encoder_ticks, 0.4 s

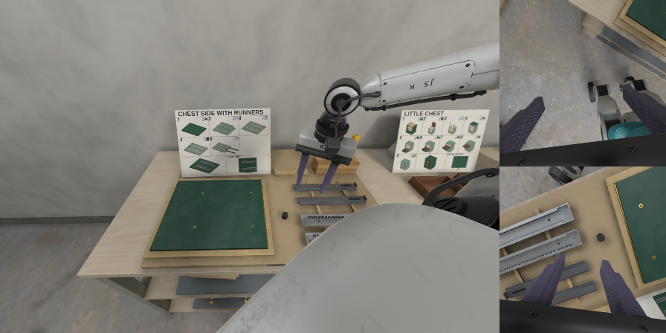R joints 17 119 -26 129 -71 68 -88, 288 -413 987, 0 1 -100, 92 39 0, 58. L joints 120 58 -84 120 -60 108 -112, 330 240 1146, 0 0 -100, 0 -100 0, 128. Torso joints 385. Base. Head -39 41. Camera 135 -53 1361, 59 -47 -66, -63 -78 0
2241,3402,1756,3521,1238,2822,1044,58,3411,2710,1094,3411,1370,3278,769,128,385,0,0,2048,1607,2517

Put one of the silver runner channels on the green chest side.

2260,3438,1625,3540,1200,2726,1181,58,3411,2708,1094,3409,1371,3280,770,128,384,0,0,2048,1607,2517
